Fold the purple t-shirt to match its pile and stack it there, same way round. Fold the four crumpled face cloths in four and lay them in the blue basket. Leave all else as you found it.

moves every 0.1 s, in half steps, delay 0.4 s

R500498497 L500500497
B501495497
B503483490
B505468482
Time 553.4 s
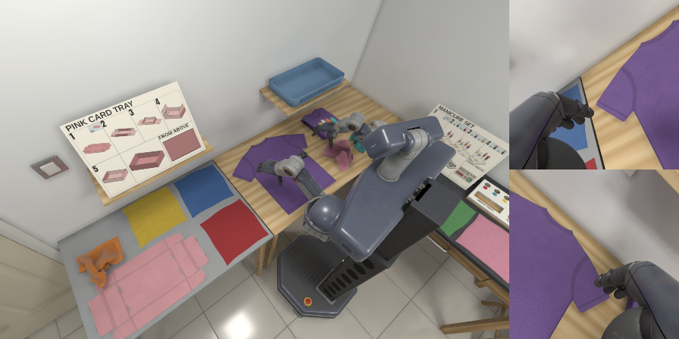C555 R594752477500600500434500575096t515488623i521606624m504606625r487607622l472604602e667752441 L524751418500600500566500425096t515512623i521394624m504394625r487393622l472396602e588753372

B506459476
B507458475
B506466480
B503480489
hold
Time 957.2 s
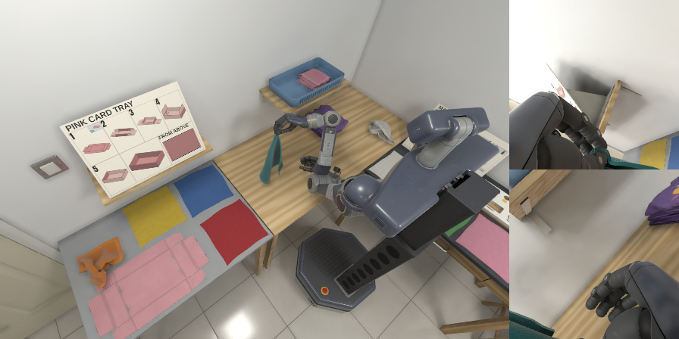C555 R567767449404517523523500597033t515523624i521571625m504571625r487571622l472574609e685769415 L530710451434570474574555460000t515457623i521444626m504444625r487450622l472447609e579748406

hold
hold
R499498504504490496500 L497502497497500497500
R493498510507480490500e516498527 L494508497494500494500
R493498513506478489500 L492512497493500493500
R492496511507478490500 L490512499493502490500
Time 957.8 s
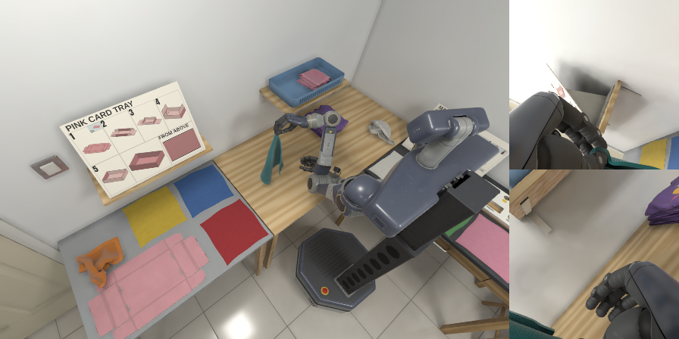C555 R567767449404517523523500597033t515523624i521571625m504571625r487571622l472574609e685769415 L530710451434570474574555460000t515457623i521444626m504444625r487450622l472447609e579748406

R493496513508478489500 L489514497492502489500
R493496510508476489500 L487514496492502489500
R493496510507476490500 L484516496489502489500
R492496511507478490500 L484516496489500489500e506496506
R492496511508478489500 L486518497490500487500e513496507
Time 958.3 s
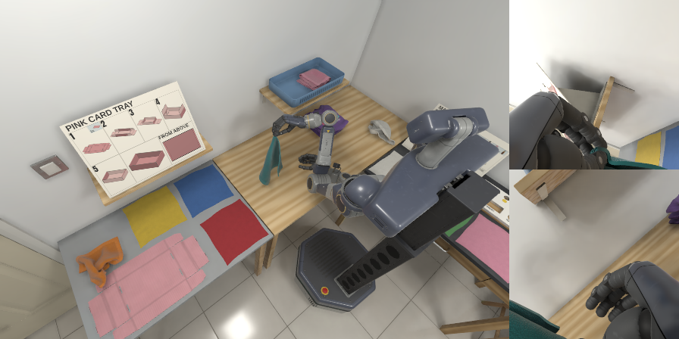C555 R565767452403525507505493600033t515523624i521571625m504571625r487571622l472574609e689768421 L528713451439573470577547457000t515456623i521444626m504444625r487450622l472447609e578748407

R492496511508478489500e499494527 L486516497490502487500e510494507
R493496513508478489500e500490545 L486516497489502489500
R490500513506478489500e499482572 L487516496490502490500
R473520521496484487500e482476583 L487516496492502489500
R458542531487492487500e460474582 L489514497493502490500
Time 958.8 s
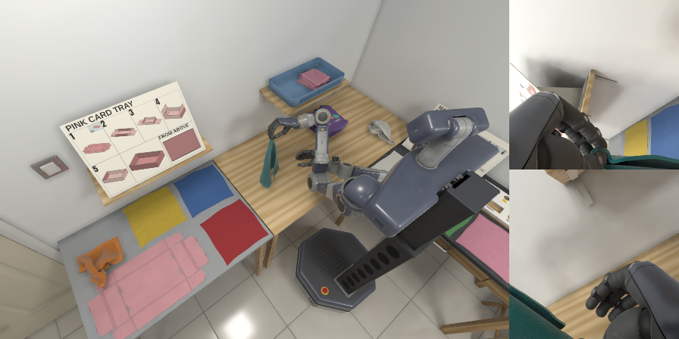C555 R562766455408536486480486597033t515523624i521571625m504571625r487571622l472574609e691767426 L524719450448576462581532451000t515456623i521444626m504444625r487450622l472447609e579746408

R450552535484496487500e449470576 L489512497493500493500
R453548535484498487500e449468568 L492510497494500494500
R472528523e466476542 L497504497496500496500
R493510507497502497500e487492516
Re499500501
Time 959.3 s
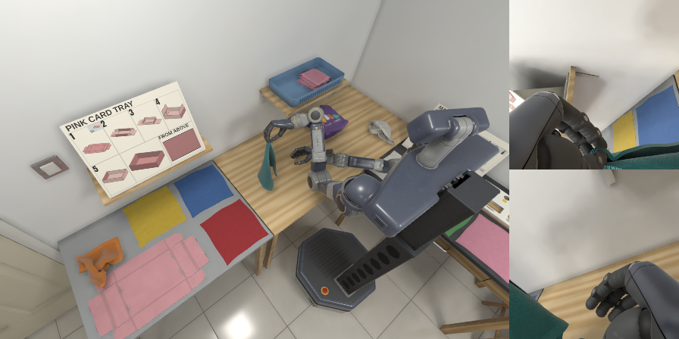C555 R555772460414544473467493594033t515523624i521571625m504571625r487571622l472574609e684761447 L521723450454577457583521448000t515456623i521444626m504444625r487450622l472447609e578745409

hold
hold
hold
L499500499
R500500500
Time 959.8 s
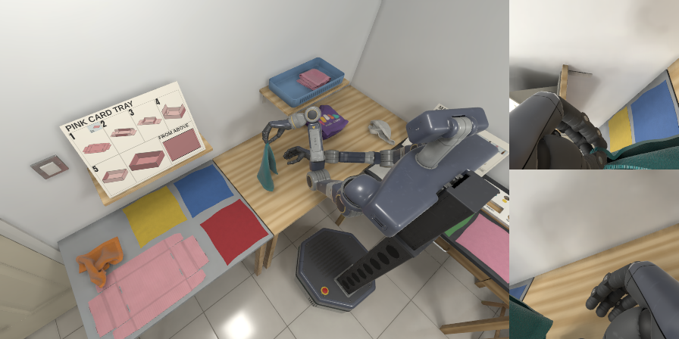C555 R550778464417547470466500594033t515523624i521571625m504571625r487571622l472574609e680758452 L520724449456577455583517448000t515456623i521444626m504444625r487450622l472447609e578745409

hold
hold
hold
hold
hold
